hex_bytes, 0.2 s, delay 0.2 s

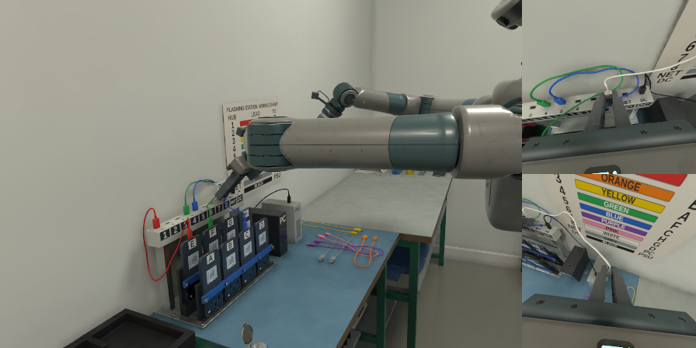R 135 224 1415, -61 77 19, 30 0 95, 12. L -139 308 1161, -62 70 35, 50 0 87, 16. Base. Camera 566, -1 21 98, 100 5 0

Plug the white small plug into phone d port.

800800800800800800FF08028007EB800800800CA1800800800
